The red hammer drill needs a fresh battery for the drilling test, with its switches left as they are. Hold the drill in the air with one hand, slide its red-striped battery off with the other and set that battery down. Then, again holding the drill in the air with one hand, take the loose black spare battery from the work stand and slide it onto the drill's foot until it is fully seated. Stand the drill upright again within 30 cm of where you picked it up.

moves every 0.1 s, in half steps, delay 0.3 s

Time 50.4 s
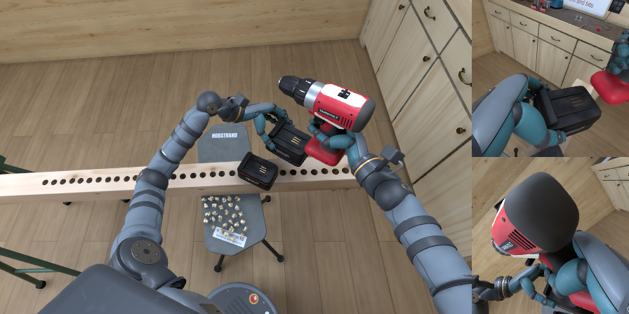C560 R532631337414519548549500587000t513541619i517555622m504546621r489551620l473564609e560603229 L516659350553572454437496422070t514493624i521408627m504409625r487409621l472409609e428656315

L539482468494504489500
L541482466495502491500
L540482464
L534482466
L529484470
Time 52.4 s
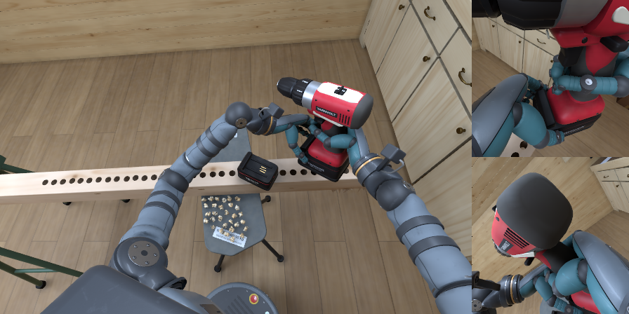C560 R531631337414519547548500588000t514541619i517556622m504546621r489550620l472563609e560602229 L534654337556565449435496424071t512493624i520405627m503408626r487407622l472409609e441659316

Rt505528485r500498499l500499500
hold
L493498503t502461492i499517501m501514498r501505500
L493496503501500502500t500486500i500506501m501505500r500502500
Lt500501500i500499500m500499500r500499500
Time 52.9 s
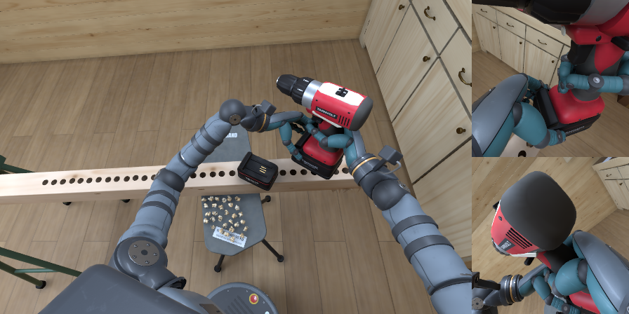C560 R531631338414516547548500588000t514541619i517556622m504546621r489550620l472563609e560604229 L532654338555566449435496424071t513493624i520406627m503408626r487408622l472409609e439658316

Lt500501500i500498500m500499500r500498500l500499499
L490496502t500501500i500498500m500498500r500497500l500498499
L479500508t500501499i500498499m500498500r500497500l500496499
L467498519t500504499i500497499m500495500r500495500l499493497
L453494528t501511499i500493498m501489500r500490500l500492496
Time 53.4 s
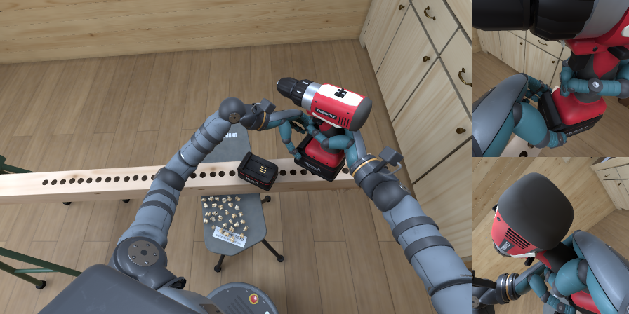C560 R532632337414518548549501587000t513541619i517556622m504546621r488549619l472563609e561604229 L531653339555566449435497424076t513496624i521404627m503406626r487406622l473410609e439658316

R498486494 L444492534500498500500t501516499i500490497m501490500r501490500l500489495
R506498498502506495500 L434492533499496498500t501512499l500494497
R513512501503514497500 L422494531499494498500t501504499l500498499
R524528506506522498500 L412494529499492496500t501500501l500499500
R527534509506526498500 L408494524500490494500i501496499m500501500r500502500l500499500
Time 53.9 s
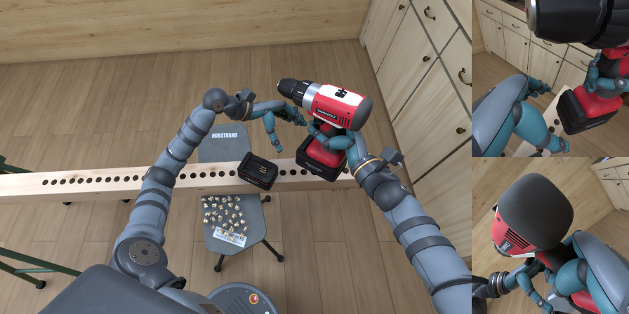C560 R533633338415518549550500586000t513541619i517556622m504546621r488549619l472563609e561605229 L518652348556565450436496423096t514511623i520399626m504394626r488394622l472397603e431655316

R522528507506522498500 L425496517500490496500
R506512504505516496500 L444498510499494498500r500501500
R499500503505512496500 L452498507499494498500
R503502501505512496500e468594506 L452496507499494496500
R512510504506518498500 L437496513499494496500
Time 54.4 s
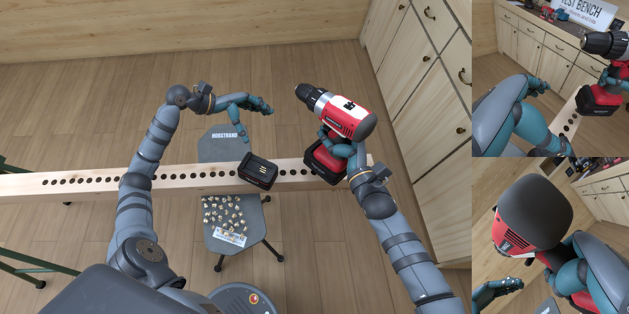C560 R541645342427515566567498574000t513541619i517556622m504546621r488549619l472563609e565634225 L498651356563563454442498419096t515511623i521395624m504395626r488395622l472397603e417655312

R524524508506524500500 L415498519499490496500
R524532508506522498500 L408498522498488494500i500501500
R514528503504514499500 L413496520498490494500
R504518499504508499500 L430496513499492496500
R499510496 L453496507501496497500
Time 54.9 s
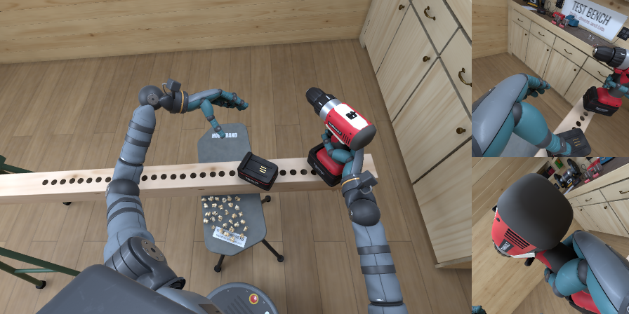C560 R547657346439513578579496562000t513541619i517556622m504546621r488549619l472563609e553659226 L478650362569559459450499414096t515511623i521395624m504395626r488395622l472398603e409655307

R497502493 L475496501501498497500
R498498490499500498500
R499492492497500499500
hold
hold
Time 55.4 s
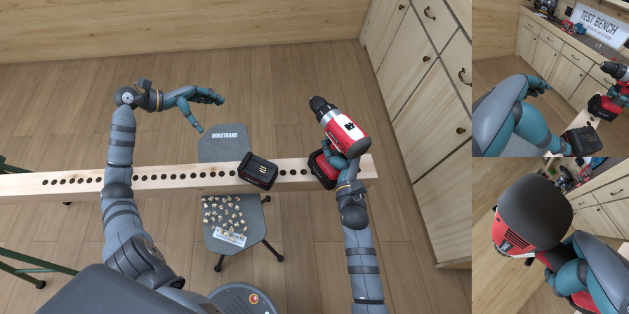C560 R547664346442511581581495559000t514541619i517556622m504546621r488549619l472563609e550663226 L467650365573557462454500411096t515511623i521396624m504395626r488395622l472398603e407656305

R495486493
R496490489500500500500t505522490i503486495m501498499l500499500
Rt502508497i501496499m500499500r500499500
Rt500499500i499500500m500501500r500501500l500501500
Ri499501500r500501500l500501500
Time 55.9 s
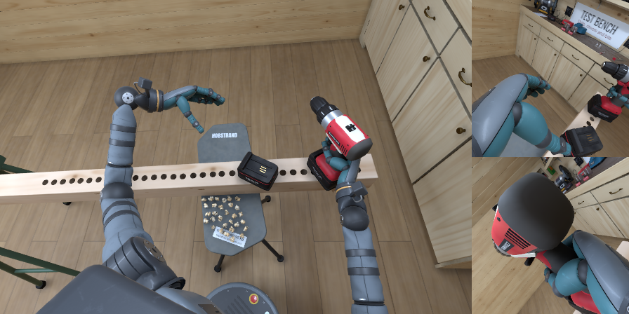C560 R547664346442510581581496559000t514541619i517556622m504546621r488549619l472563609e549664225 L467650365573557462453500412096t515511623i521396624m504395626r488395622l472398603e407656305

Rt500500499i499501500m500502500r500502500l500502500
Rt501500500i500501500m500503500r500503500l500503500
Rt501494502i500507501m499510501r500506500l500507500
Rt502483504i501518502m499522503r500516501l500511500 L499500496
Rt503473504i504528502m499527504r500521502l501512500
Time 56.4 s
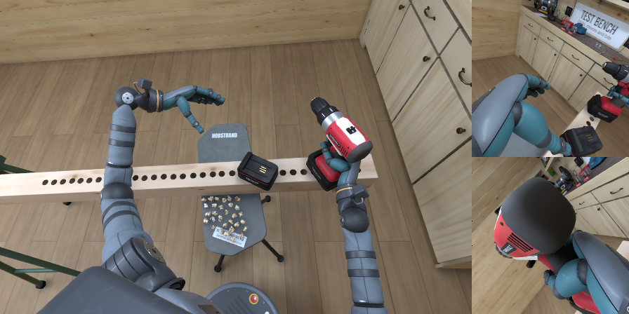C560 R548663345442508581581496558002t513537619i516559622m504549621r488552620l472565609e550664225 L467649365573557462453500412096t515511623i521396624m504395626r488395622l472398603e407656305

Rt502473502i506536500m499526502r500522502l500516500
Rt500485501i507532498m501517501r500515501l501510501
Rt499496500i508523497r499513500l501505500
Ri509514497l501500501
Rt500501500i510507499l500501500
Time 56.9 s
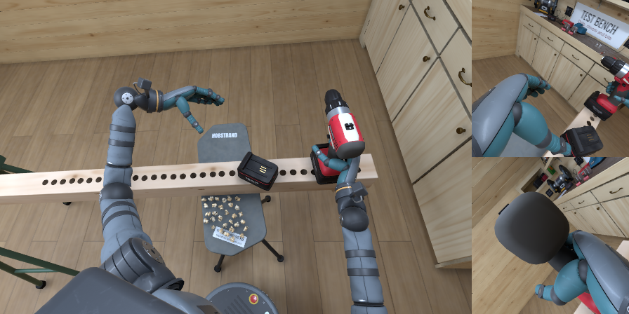C560 R547663345442510581581497559067t516507624i517594624m503583625r488579622l472588609e550664225 L467650365573557462453500412096t515511623i521396624m504395626r488395622l472398603e407656305

R500494494t500497500i510505499m500504500r500505500l500502500
R506492483t500491500i511508499m500510500r500510500l499508497
R514492474t500489500i512509498m500511500r500512500l499511495
R517496466i509503499l499509496
R521510464i495492504l499503499
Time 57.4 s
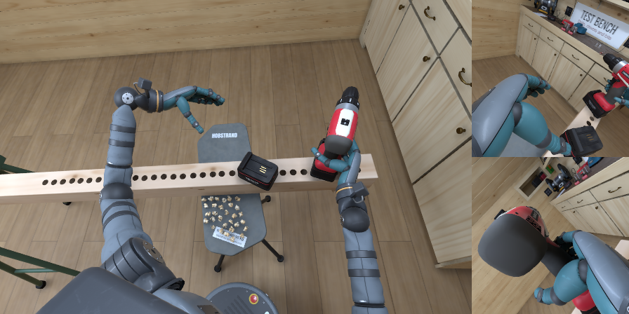C560 R547664345442510581581498559077t515505624i519605623m504588625r487589622l473591608e550664225 L467650365573557462453500412096t515511623i521396624m504395626r488395622l472398603e407656305

R525506463i491488504
R529502457i492488503l500499501
R534498449i497495501
R538494441
R542486435
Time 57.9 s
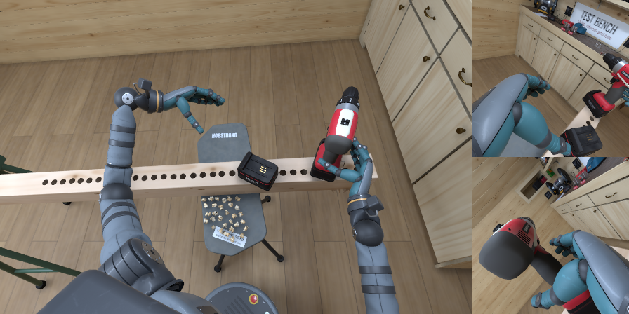C560 R554662336442510581581496559089t515495624i523602626m504598625r487599622l472600605e555664217 L467650365573557462453500412096t515511623i521396624m504395626r488395622l472398603e407656305

R542482435
R532480449
R520486467
R508492482
hold
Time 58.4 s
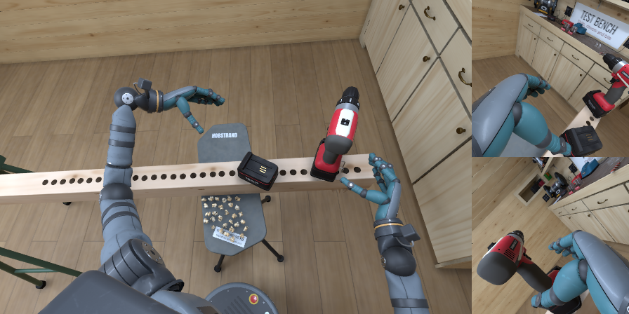C560 R566659319442510581581496558087t515495624i521596627m504598625r487599622l473598606e567655200 L467650365573557462453500412096t515511623i521396624m504395626r488395622l472398603e407656305

hold
hold
hold
hold
hold
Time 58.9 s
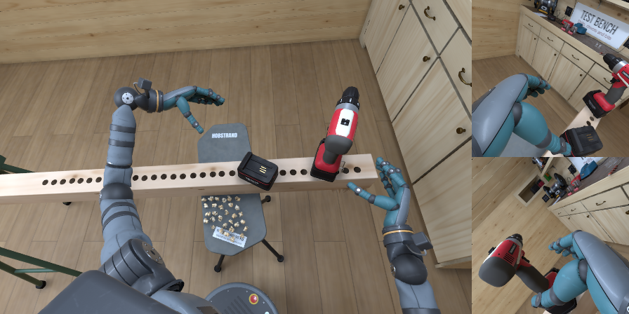C560 R567658317442510581581496559087t515495624i521596627m504598625r487599622l473598606e568652198 L467650365573557462453500412096t515511623i521396624m504395626r488395622l472398603e407655305

hold
hold
hold
hold
hold
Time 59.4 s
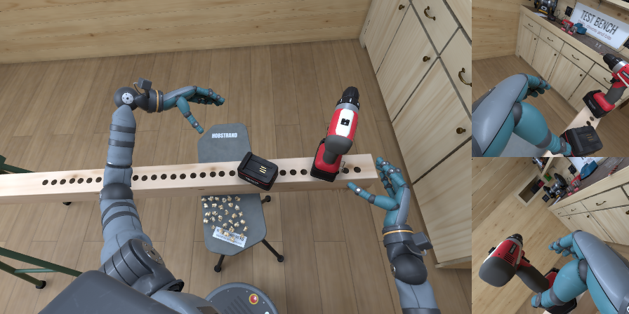C560 R567658317442510581581496559087t515495624i521596627m504598625r487599622l473598606e568652198 L467650365573557462453500412096t515511623i521396624m504395626r488395622l472398603e407655305

done
